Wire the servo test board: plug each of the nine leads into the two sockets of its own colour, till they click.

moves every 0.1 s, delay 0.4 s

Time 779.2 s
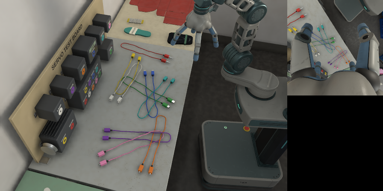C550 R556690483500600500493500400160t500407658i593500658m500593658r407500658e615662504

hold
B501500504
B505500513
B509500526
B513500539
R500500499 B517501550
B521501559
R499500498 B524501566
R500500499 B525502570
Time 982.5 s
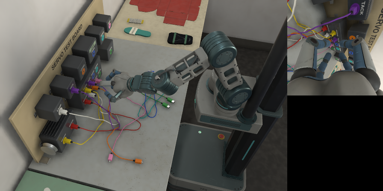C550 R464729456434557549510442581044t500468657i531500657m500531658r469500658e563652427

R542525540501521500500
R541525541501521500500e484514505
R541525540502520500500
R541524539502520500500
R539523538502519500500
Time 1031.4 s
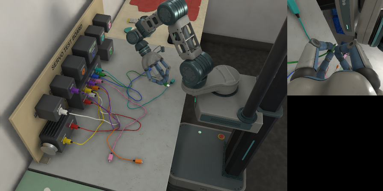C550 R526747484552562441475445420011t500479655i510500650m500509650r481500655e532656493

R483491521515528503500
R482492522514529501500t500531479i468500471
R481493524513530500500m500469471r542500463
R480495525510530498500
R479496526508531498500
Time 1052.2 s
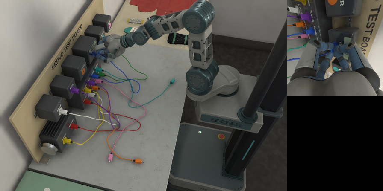C550 R445721505418554521483443580008t500480654i508500652m500508652r482500654e549645464

R499500500t500521488i474500479m500474479r531500479
R500500500t500507496i490500494m500490494r512500494
R501501500501500502500t500499500i501500500m500501500r499500500
R501501500501500504500t500497500i503500500m500503500r497500500
R502501500501500504500t500496500i504500500m500504500r496500500
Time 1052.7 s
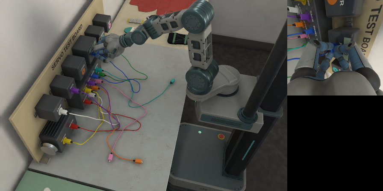C550 R445721505419554520482443580009t500480654i508500652m500508652r481500654e549645464

R502502500501500504500t500487501i517500502m500518502r487500501
R503501499501500505500t500485502i519500503m500519503r484500502
R506500498501500504500t500489502i517500503m500517503r490500502
R509499498t500501502i508500503m500508503r499500502
R515497496500500499500t500507498i491500497m500492497r511500497
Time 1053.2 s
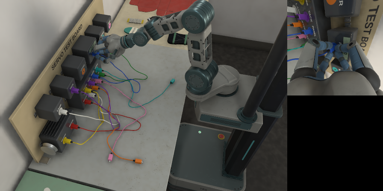C550 R445721505416550521485441580017t500476655i512500653m500512653r478500655e550645464

R522496495499500497500t500503500i501500501m500501501r503500500
R531495492499500495500t500509497i487500495m500487495r513500495
R537497491499503492500t500518492i475500487m500475487r526500487
R539506492497511488500t500502499i498500499m500498499r503500499e530499466
R539514493495520485500t500493504i514500505m500513505r488500505e524500468
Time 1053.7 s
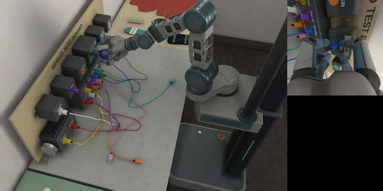C550 R449721504414547522487440579044t500466657i529500657m500530657r468500657e553644463

R538518495493525485500r482500508
R536519499493528486500
R536521500492529488500
R537522498492530490500
R540523498494531493500
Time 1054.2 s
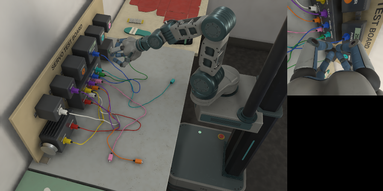C550 R470724499430564533492447585033t500471656i524500655m500524655r476500655e569643447

R542524498495531495500
R544524497497532497500
R544524496500532498500
R543524495504532499500
R542524495506531500500
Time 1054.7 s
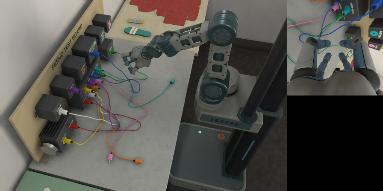C550 R489735499462578549526458587043t500469658i532500657m500531657r469500657e568643444

R542524494509530500500
R540522494512529498500
R536521494514527497500
R533520494514525496500
R528517495512522495500
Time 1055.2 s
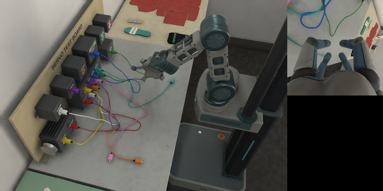C550 R513747497496578563568456559043t500469658i532500657m500531657r469500657e560646440

R523514495510518495500
R517511497507513496500
R512508498504509497500
R506504499502505498500
R502501500
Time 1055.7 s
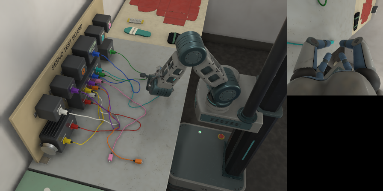C550 R534758494535559572582443506043t500469658i532500657m500531657r469500657e536662433

hold
hold
R501505511500501500500
R501509521500503500500
R501512528500503500500
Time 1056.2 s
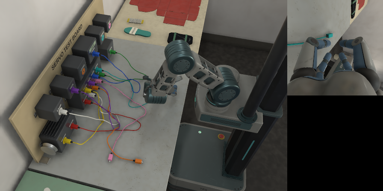C550 R539761493546553571580440493043t500469658i532500657m500531657r469500657e532666433

R502513527500503500500e487512522
R502513520
R502512513
R502511508
R501511504
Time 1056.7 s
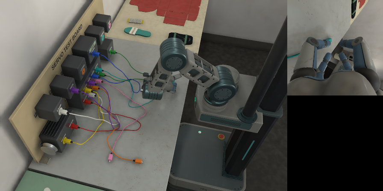C550 R540765502549553569579440490043t500469658i532500657m500531657r469500657e527669439

R501507502
R500503500t500505500i495500500m500496500r504500500
R500503499
R499504499m500496500r504500500
R499503499500501500500t500507497i489500496m500489496r510500496
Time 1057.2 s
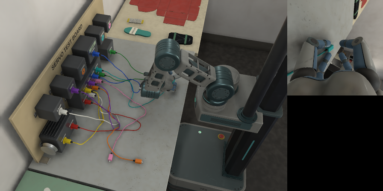C550 R541771507549553569579440489043t500469658i532500657m500531657r469500657e523674445

Rt500519490i472500485m500471485r527500486
Rt500522488i466500480m500466480r532500481
Rt500514493i482500490m500482490r521500489
Rt500511496i495500498m500495498r516500492
R500499500t500512494i493500496m500493496r518500490
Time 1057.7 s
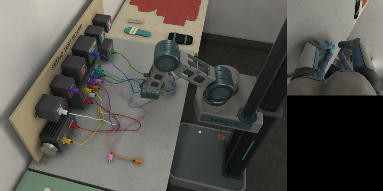C550 R541772507550553569579440489019t500479655i517500653m500517653r479500654e522676445

R500494500t500513494i492500495r519500490
R499487499
R498480497m500492495
R497477495
R496477495
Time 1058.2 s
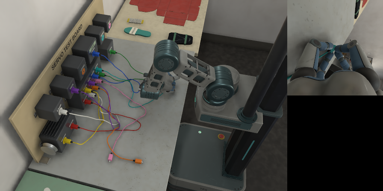C550 R541772507550553569579440489011t500479655i510500650m500510650r480500654e522676445

R497480496500500500500
R498488497
hold
hold
hold
